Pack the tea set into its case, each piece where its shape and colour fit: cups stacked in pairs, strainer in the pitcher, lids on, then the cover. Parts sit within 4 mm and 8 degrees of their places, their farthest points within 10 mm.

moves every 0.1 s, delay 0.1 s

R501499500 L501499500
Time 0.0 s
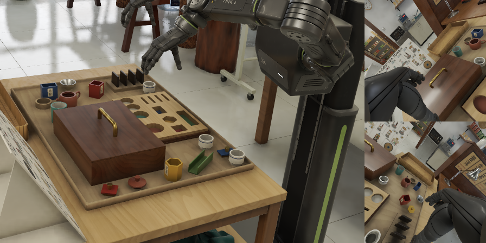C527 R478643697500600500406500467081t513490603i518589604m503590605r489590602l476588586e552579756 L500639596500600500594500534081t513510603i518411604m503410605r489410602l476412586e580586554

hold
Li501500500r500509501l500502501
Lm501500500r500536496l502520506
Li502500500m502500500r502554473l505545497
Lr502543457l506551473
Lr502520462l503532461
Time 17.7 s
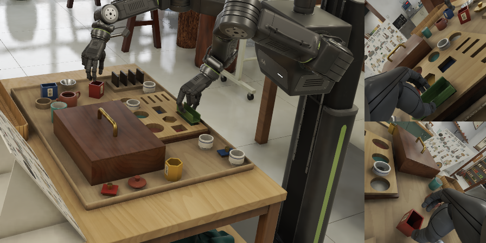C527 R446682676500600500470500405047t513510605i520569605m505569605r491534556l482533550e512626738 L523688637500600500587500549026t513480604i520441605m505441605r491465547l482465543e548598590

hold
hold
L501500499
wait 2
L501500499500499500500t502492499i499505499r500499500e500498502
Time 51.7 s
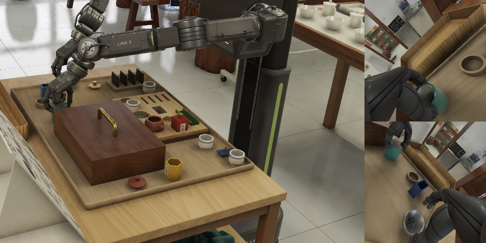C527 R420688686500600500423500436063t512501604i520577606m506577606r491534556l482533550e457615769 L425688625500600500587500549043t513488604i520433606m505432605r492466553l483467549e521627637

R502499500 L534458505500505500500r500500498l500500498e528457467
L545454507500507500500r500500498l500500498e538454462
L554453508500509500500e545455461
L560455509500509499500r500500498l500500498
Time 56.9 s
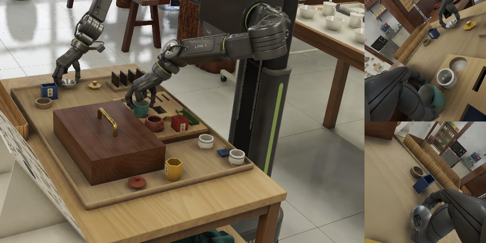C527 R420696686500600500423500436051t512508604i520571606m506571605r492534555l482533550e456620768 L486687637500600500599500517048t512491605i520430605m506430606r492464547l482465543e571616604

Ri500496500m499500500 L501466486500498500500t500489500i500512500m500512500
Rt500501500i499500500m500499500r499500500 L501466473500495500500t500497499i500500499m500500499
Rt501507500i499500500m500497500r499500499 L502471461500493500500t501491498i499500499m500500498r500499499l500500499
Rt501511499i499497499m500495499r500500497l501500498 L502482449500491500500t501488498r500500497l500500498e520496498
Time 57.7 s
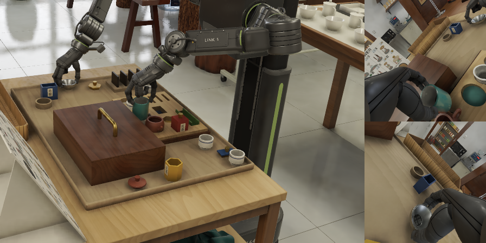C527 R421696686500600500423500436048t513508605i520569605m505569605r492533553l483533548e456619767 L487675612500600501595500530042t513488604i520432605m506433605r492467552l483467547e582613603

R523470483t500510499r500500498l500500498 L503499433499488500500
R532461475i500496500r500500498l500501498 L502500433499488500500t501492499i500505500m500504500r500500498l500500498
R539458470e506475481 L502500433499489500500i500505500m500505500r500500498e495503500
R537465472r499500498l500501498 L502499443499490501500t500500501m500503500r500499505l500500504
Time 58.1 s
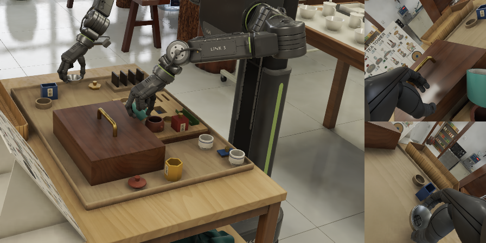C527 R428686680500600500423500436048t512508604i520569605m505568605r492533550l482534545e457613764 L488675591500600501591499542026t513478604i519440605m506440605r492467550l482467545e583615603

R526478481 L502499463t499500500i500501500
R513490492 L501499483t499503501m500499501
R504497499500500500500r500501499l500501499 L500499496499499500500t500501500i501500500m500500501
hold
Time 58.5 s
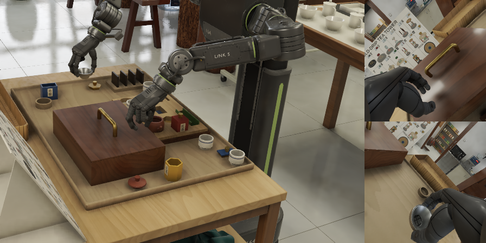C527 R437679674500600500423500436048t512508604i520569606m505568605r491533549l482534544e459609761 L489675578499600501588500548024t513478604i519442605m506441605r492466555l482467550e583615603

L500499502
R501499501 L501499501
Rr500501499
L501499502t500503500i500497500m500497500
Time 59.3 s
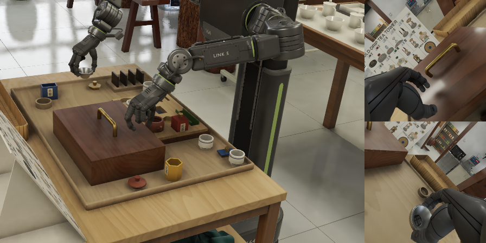C527 R436679675500600500423500436048t512508604i520569606m505568605r492535547l482535543e458609762 L489675580501600499587500550044t513489604i520432605m506432606r492466555l482467550e582616603

R489500524 L495498556490487493500
R488500525 L494498565489485491500
R490499521 L493499570488483489500e447477516
R492499516 L493500573488483488500e434470526
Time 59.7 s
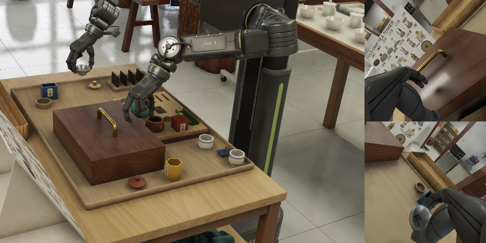C527 R432679682500600500423500436048t512508604i520569606m505568605r492535547l482535543e458610769 L487675597510599490579498562059t513496604i520425605m506425606r492466555l482467550e572611605

R496499510 L493500573489483488500e425460540
L493500573489483487500e422455554
L494499569490483487500e424457566
L495500565491484487500e431464572
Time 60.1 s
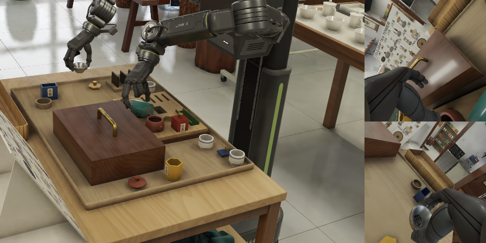C527 R430679685500600500423500436048t512508604i520569606m505568605r492535547l482535543e458610771 L484675620526595482566497575059t513497604i520425605m506425606r492466555l482467550e548598618

L496501553493486489500e445475566
L497504541496490492500e459485554
L499508525498494495500e474496535
L500511513499497497500
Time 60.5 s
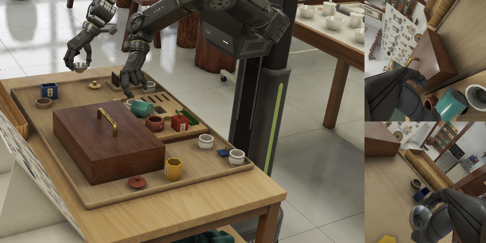C527 R430679685500600500423500436048t512508604i520569606m505568605r492535547l482535543e458610771 L482676637540590480553496584059t513497604i520425605m506425606r492466555l482467550e533591637

hold
L501505501
hold
hold
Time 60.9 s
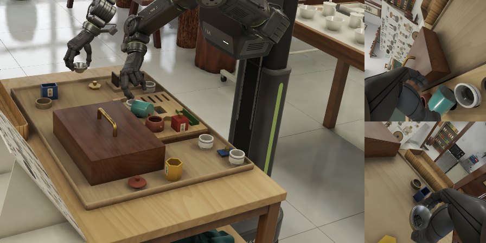C527 R430679685500600500423500436048t512508604i520569606m505568605r492535547l482535543e458610771 L482678639542589480552495585059t513497604i520425605m506425606r492466555l482467550e531592638

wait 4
L502499499
hold
R502499499
hold
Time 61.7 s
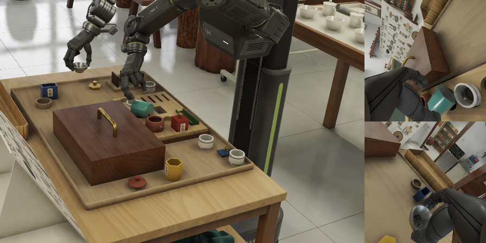C527 R430679685500600500423500436048t512508604i520569606m505568605r492535547l482535543e458610771 L482678638542589480552495585059t513497604i520425605m506425606r492466555l482467550e531592638

hold
R501500500
L501502500
L502512500
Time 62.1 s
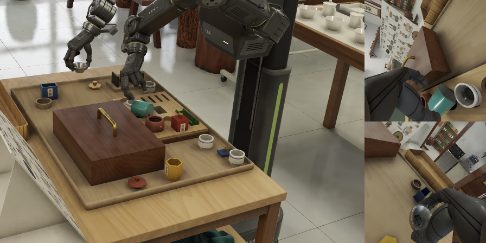C527 R430679685500600500423500436048t512508604i520569606m505568605r492535547l482535543e458610771 L482678638542589480552495585059t513497604i520425605m506425606r492466555l482467550e531592638

L502524500500501500500
L502530500
L502530500
L501523501
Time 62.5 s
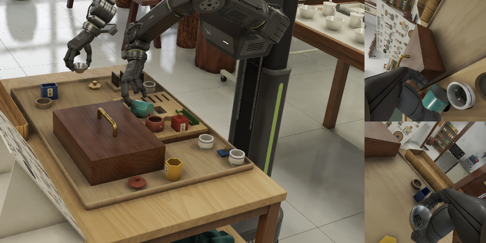C527 R430679685500600500423500436048t512508604i520569606m505568605r492535547l482535543e458610771 L483687638542588479552495585059t513497604i520425605m506425606r492466555l482467550e528597638

L502516501t500496500i500503500m500503500
L502510500t500491500i500509500m500508500
L501505500t500497500i500504500m500506500
L501503500t500493500i499503500m500503499r500500499
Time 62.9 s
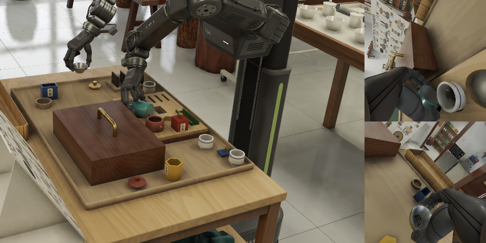C527 R430679685500600500423500436048t512508604i520569606m505568605r492535547l482535543e458610771 L483691638542589479553495585047t513491604i520431605m506431606r492466555l482467550e527600638

L501501500t500498500i500502500m500502500r500501500
Lt500496500i500505500m500505500
Lt500501500i500501500
Lt500495500i499502500m500501500
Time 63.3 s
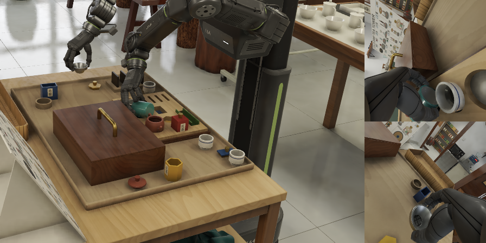C527 R430679685500600500423500436048t512508604i520569606m505568605r492535547l482535543e458610771 L483691638542589479553495585045t513490605i520432605m506433606r492467555l482467550e527601638

Lt501486499i499505500m499504499r500499498l500500498
L501495500t502478496i499509499m499508498r500500497
L501491500t501478496i499510499m500510497
L502486500502499503500t501478495i499513498m500512497r500500498l501500498e506489498
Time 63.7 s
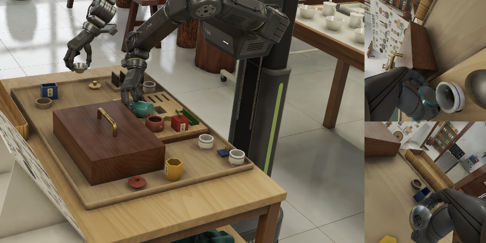C527 R430679685500600500423500436048t512508604i520569606m505568605r492535547l482535543e458610771 L483690638542589480553495585042t513487605i520432606m505433606r492467553l482467548e527600638

L503481500504498506500r500500498
L504471499507496511500r500500498l501500498
L504463498509495515500r500500498l500500498
L505463497511494519500
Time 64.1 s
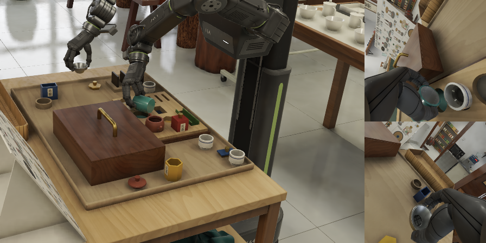C527 R430680685500600500423500436048t512508604i520569606m505568605r492535547l482535543e458610771 L483683638533593486550495586042t513488604i520433605m505433605r492467551l483467546e533594634

L505469497511494521500r500500498l500500498
L506481497512493522500
L505490498511493522500e531495477
L505496498511493522500r499499499l500499499e528500478
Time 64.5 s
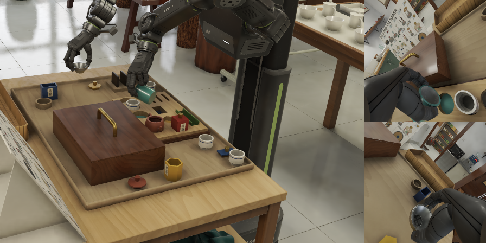C527 R430679685500600500423500436048t512508604i520569606m505568605r492535547l482535543e458610771 L484675638510599499545496589042t513488604i520433605m505433605r492467549l482467544e545589626

L506499498511494522500e528510474
L506499498511494523500e529519469
L506500498510493523500e529524468
L506500498510493523500r500499499l500499500e528530469
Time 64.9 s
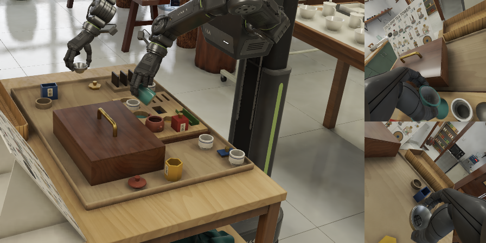C527 R430679685500600500423500436048t512508604i520569606m505568605r492535547l482535543e458610771 L484675637485598510540497592042t513488604i520433605m505433605r491466548l482466543e554593618

L506501499509493523500e527534471
R501499501 L506500499509493523500e529540471
L506500499508493524500e527540475
L506500499508493524500e525540479
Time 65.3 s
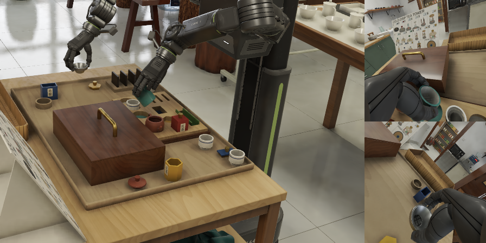C527 R430679685500600500423500436048t512508604i520569606m505568605r492535547l482535543e458610771 L485675637459590517533497594042t513488604i520433605m505433605r491465547l482465543e564604609

L506501499507493524500e525543481
L505502500507494524500e524547484
L505502499507494524500e523550488
L505502499507493525500e523551490
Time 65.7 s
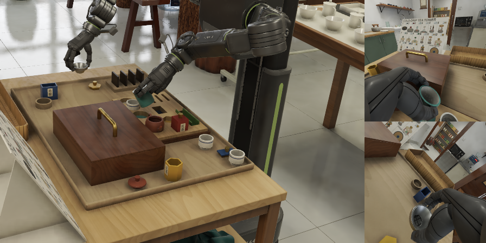C527 R430679685500600500423500436048t512508604i520569606m505568605r492535547l482535543e458610771 L486676637436574519527498596042t512488604i520433605m505433605r491465547l482465543e572619603

Re500500499 L505502499506493525500e521549494
L505502500505493525500e518548497
L504502500505493525500e518550500
L504502501504494523500e518551503
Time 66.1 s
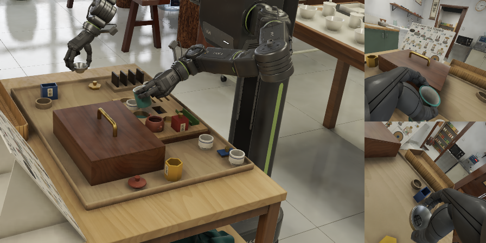C527 R430679685500600500423500436048t512508604i520569606m505568605r492535547l482535543e458610771 L486676636417553517519499598042t512488604i520433605m505433605r491465547l482465543e578634602

L504503500503495519500e519550506
L503507500502496513500e515542507
L502512500501498508500e511532507
L501516500e507523506
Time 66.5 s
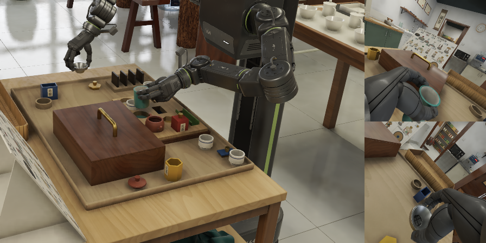C527 R430679685500600500423500436048t512508604i520569606m505568605r492535547l482535543e458610771 L487677636408538514515500599042t512488604i520433605m505433605r491465547l482465543e583648604

L501516501e504517505
L501511501
hold
hold
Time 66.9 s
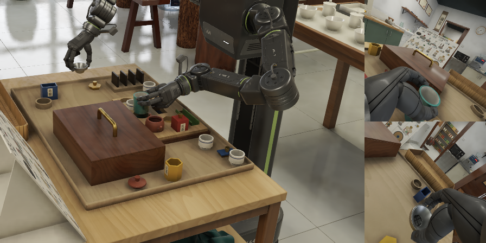C527 R430679685500600500423500436048t512508604i520569606m505568605r492535547l482535543e458610771 L487681636408536514515500599042t512488604i520433605m505433605r491465547l482465543e584652605

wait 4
L500499501
L500499502
hold
hold
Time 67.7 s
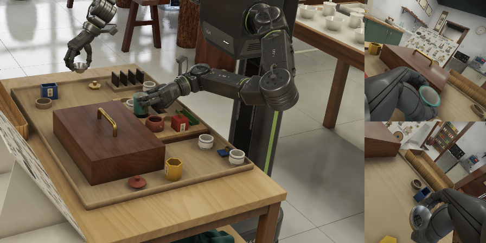C527 R430679685500600500423500436048t512508604i520569606m505568605r492535547l482535543e458610771 L487682636408537514515500599042t512488604i520433605m505433605r491465547l482465543e584653605

hold
L502502501500500503500e505509503
L503505500500500505500e511517506
L504507499e513519507
L503507499e509516507
